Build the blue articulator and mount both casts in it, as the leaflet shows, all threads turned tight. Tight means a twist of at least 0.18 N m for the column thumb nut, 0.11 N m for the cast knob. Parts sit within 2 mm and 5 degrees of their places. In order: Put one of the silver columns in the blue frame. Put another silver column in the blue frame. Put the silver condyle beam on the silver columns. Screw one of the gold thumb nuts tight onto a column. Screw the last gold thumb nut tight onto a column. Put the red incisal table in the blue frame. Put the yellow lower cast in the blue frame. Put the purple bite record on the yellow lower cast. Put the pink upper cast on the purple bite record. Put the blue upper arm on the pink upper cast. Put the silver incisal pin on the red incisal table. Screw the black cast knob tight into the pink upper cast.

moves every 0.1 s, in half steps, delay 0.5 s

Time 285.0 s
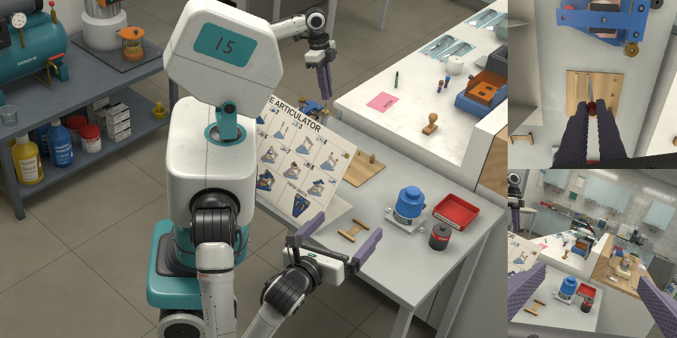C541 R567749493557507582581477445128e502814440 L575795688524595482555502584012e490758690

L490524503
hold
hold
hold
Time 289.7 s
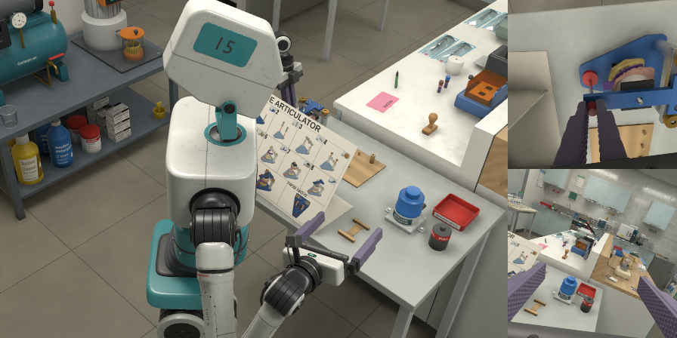C541 R568749493557507582581477445128e501814440 L551821695521597484564499577012e466770685

hold
hold
hold
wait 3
L500476500
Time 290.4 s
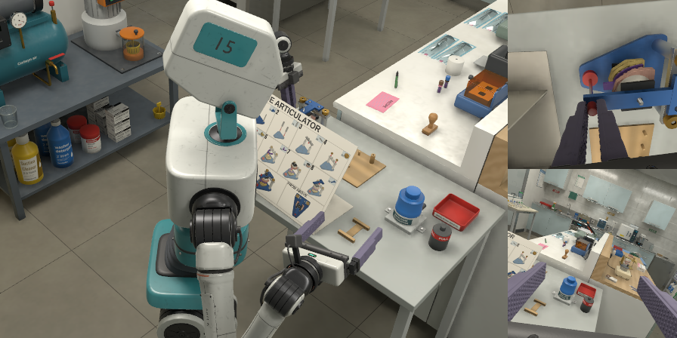C541 R568749493557507582581477445128e501814440 L551822695520597484564499577025e466770685

L500450500
L501428498
L501412498
L500400500
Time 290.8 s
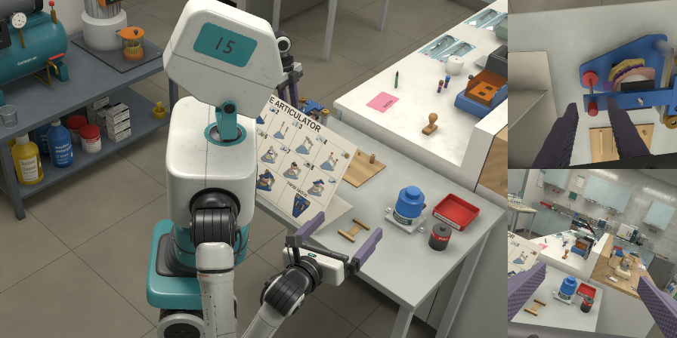C541 R568749493557507582581477445128e501814440 L551822695520597484564499577040e466770685

L500394500
L500392500e536464513
L500396500e536454513
Re500502500 L500422500e525458507
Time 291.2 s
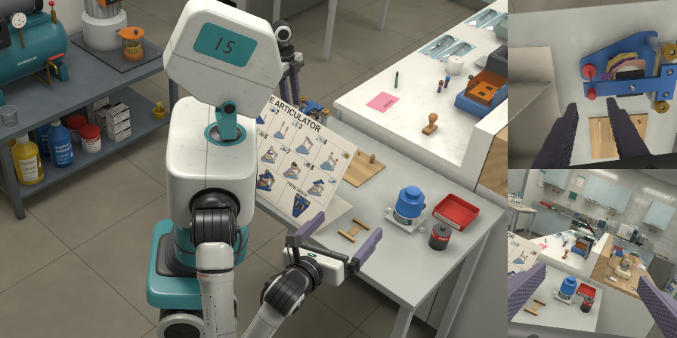C541 R567749493557507582581477445128e501814440 L551809695521597484564499577040e468769686

Re502500501 L500446500e510460501
Re504500501 L500458500e503458499
L500458500e501458496
L502456501e499458496
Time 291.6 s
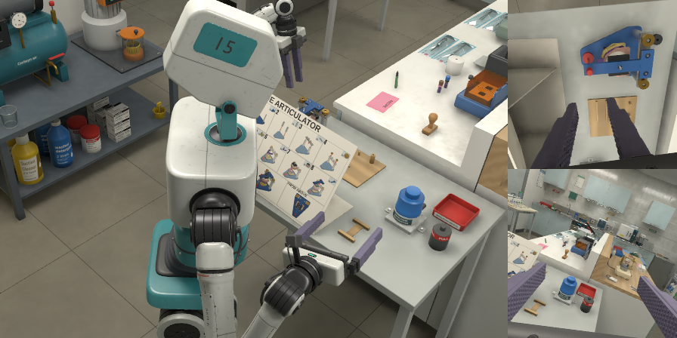C541 R568749493557507582581477445128e501814440 L551786695521596484564499577040e475763688

L500456500e496456494
L501468498e498466495
Le499484497
L502498501
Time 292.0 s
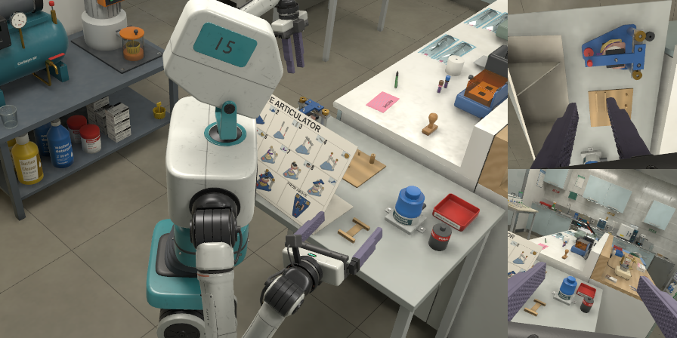C541 R567749493557507582580477445128e502814440 L551774695520597484564500577040e478753689

hold
hold
hold
B499500499
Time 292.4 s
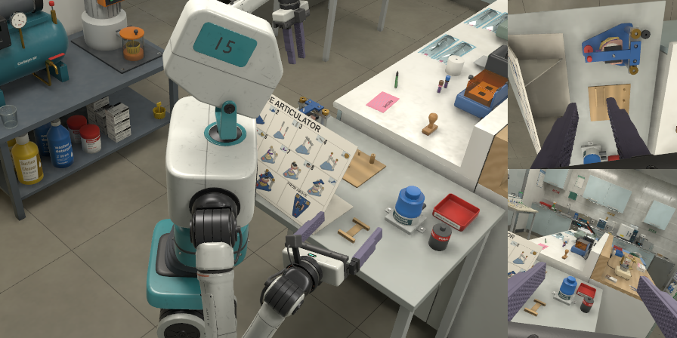C541 R567749493557507582581477445128e502814440 L551766695520597484564499577040e478745688

B498500494
B496500485
B494500475
L501500498 B491500466
R498500499 B489501458
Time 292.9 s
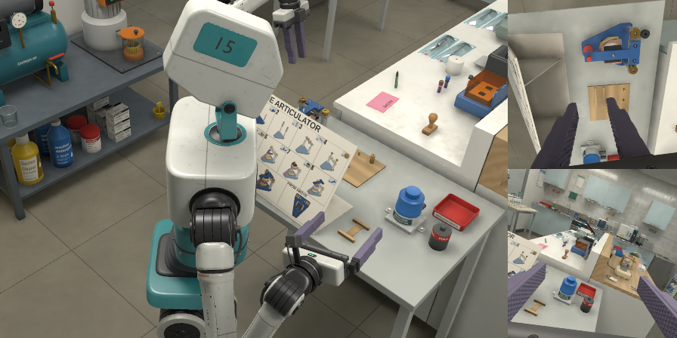C541 R567749493557507582581477445128e502814440 L551766695520597484564499577040e479744688

L501500498 B487501450
R498500499 B485501443
L503500499 B483501437
B482501431
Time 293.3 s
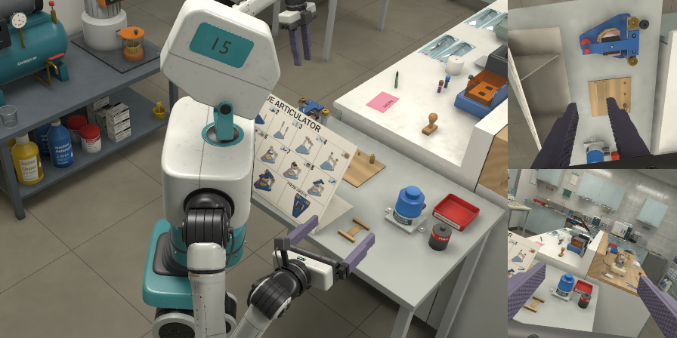C541 R563749489561507579578477442128e495814440 L555766692520597483567499574040e483744688

B481501427
B480501424
B479501421
B479502419
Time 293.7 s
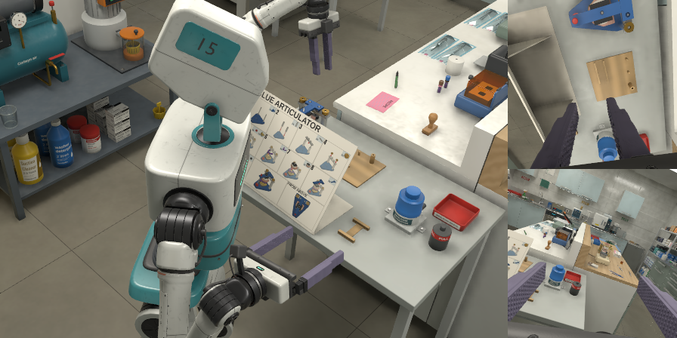C541 R544749476574507567567477429128e473814439 L572766677516597480579499561040e498745687

B479502420
R500500500 B479502421
B479501423
B480501426
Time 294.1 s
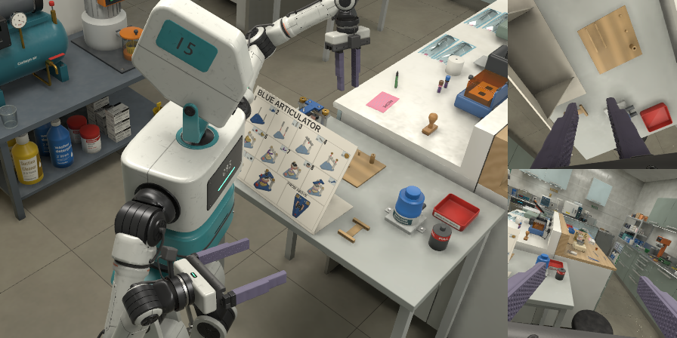C541 R517749464587507549549477416128e440814444 L589766653511597477591499542040e519745680

B482501431
R502500501 B484501436
B485501442
B486501449
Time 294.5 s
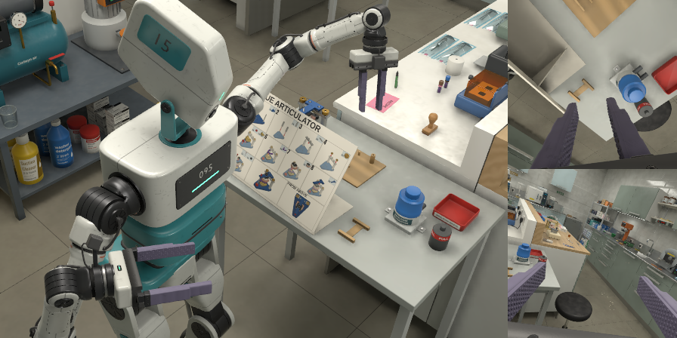C541 R489749459595507529530477407128e405814458 L600766628506597475598499521040e539745668

R502500501 B489501457
L501500503 B491500465
B493500474
B495500483
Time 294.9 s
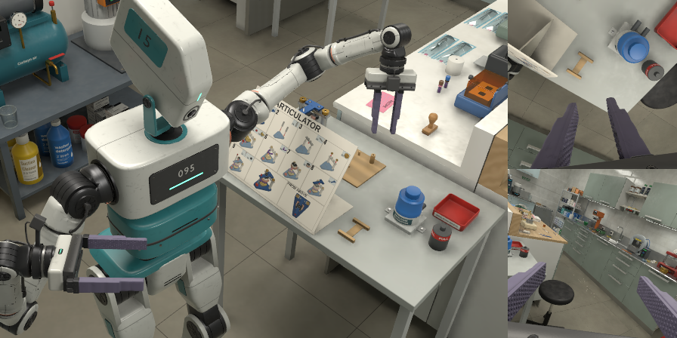C541 R458749460600507506507477403128e379814477 L606766598500597474600499498040e555745653

R502500501 L499498504 B498500492
L501500503 B494500503
B482500516
B467499528
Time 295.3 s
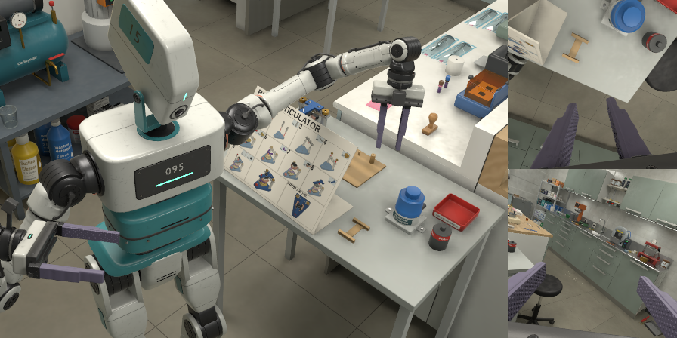C541 R443749463600507494496477403128e364814491 L606766584497597474599499486040e562745642

R497496508 L497498509498498499500 B454498538
B446498545
L497498503 B442498548
B443497548
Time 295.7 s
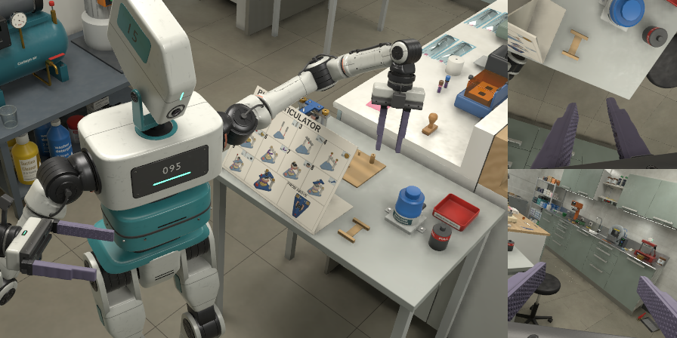C541 R440749465599507492494478403128e361814495 L605766583496597475599500484040e563744641

B448497544
B457498537
B469499526
L504502495 B483500514
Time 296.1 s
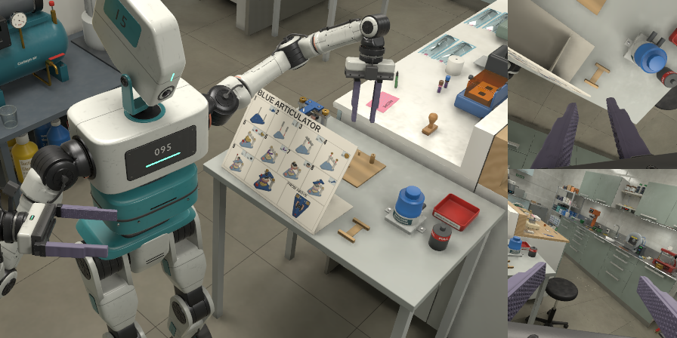C541 R441749483600507505506477403128e359814501 L590766620500596474600499497040e544744668

R501502496 L505502493
hold
hold
hold
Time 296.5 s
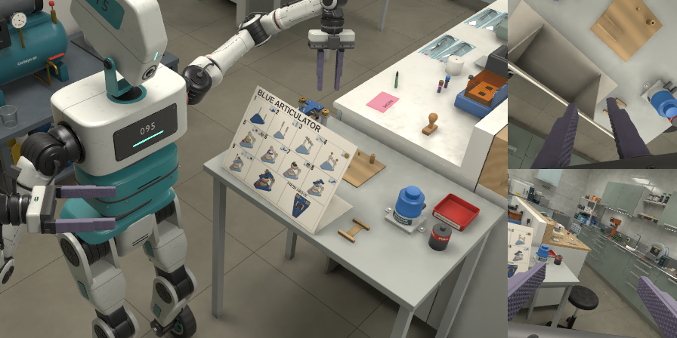C541 R439749501598507517518477404128e356814509 L570766655504596473600499509040e516744700

hold
hold
hold
L507496515501486504500e496488501
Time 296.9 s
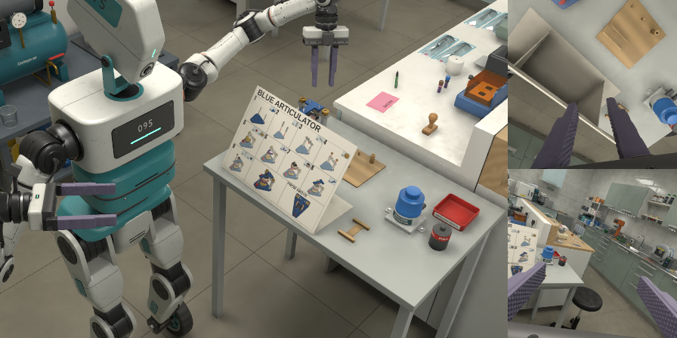C541 R439749502598507518519477405128e355814511 L568766658504596474599499511040e511744705

L513496534501468509500e489472502
L522520552504450514500e465450509
L530546566505436517500e455432507
L534562576507428515500e465446502
L534570578507426515500e485478499
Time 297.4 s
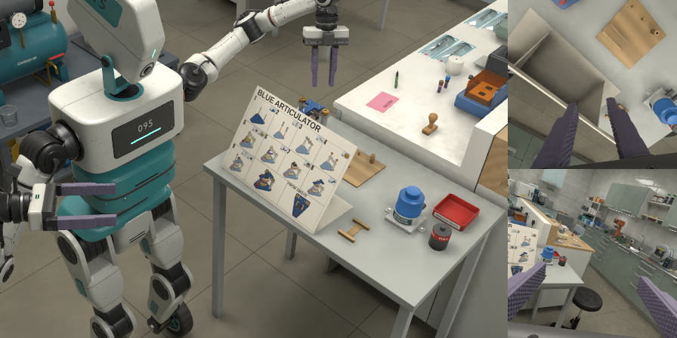C541 R439749502598507518519477405128e355814511 L568766658504596474599499511040e511744704

L534576576505426515500e501500498
L534578576506426513500
L533578575507426511500
L533576575507426511500
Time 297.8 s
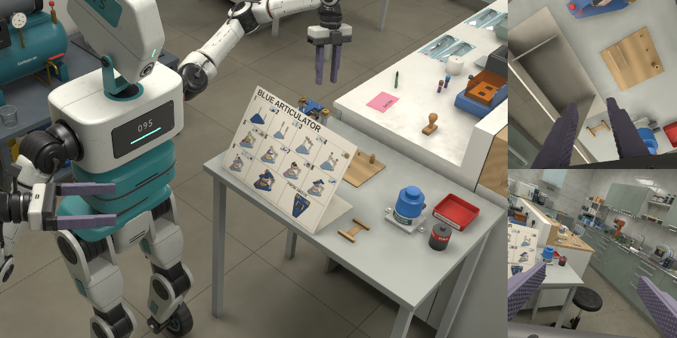C541 R439749502598507518519477405128e355814511 L573770669502597477589508545040e505734706

L533576575507428511500
L533578575509428510500
L530578577510426508500
L523576578508424507500
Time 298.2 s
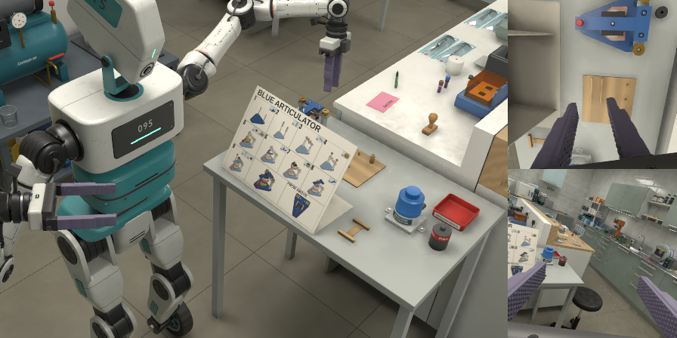C541 R439749502598507518519477405128e355814511 L580787686502599483550514586040e505733705

L512576579509424505500
L500578578509426505500
L478570575508432503500
L456564569508440503500
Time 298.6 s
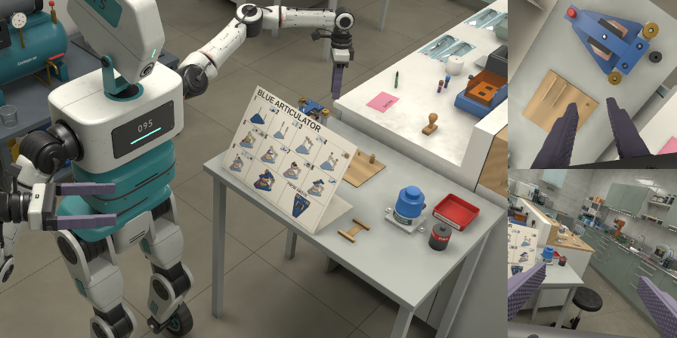C541 R439749502598507518519477405128e355814511 L587804703501599489495511599040e512738703

L445560559506452500500
L446560544504464501500
L462554529502478501500
L480544514502492501500
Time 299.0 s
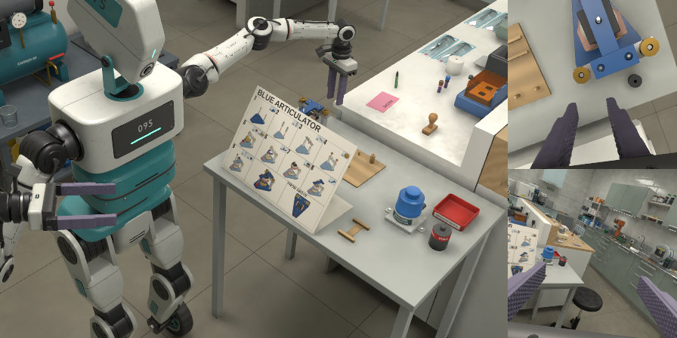C541 R439749502598507518519477405128e355814511 L590821720500600495441504581040e518747700

L492526504502498501500
hold
hold
hold
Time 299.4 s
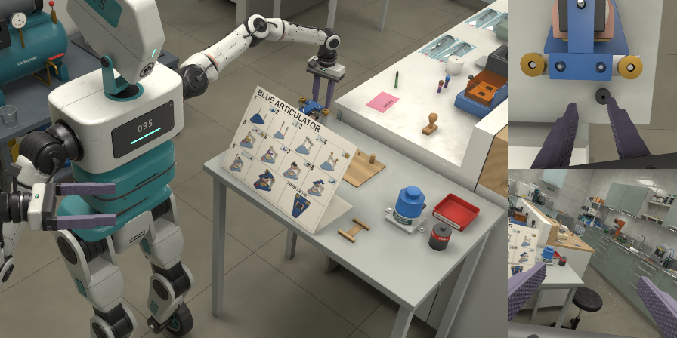C541 R439749502598507518519477405128e355814511 L579835733500600499415501553040e514745703

hold
hold
L502500501
hold
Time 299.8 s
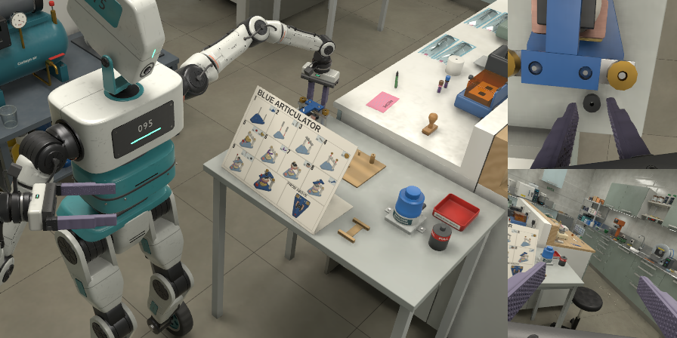C541 R439749502598507518519477405128e355814511 L577841735500600500413500549040e514746703

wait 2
L501518498
L501536498
L502540501
L503530503500500500500
L500518500
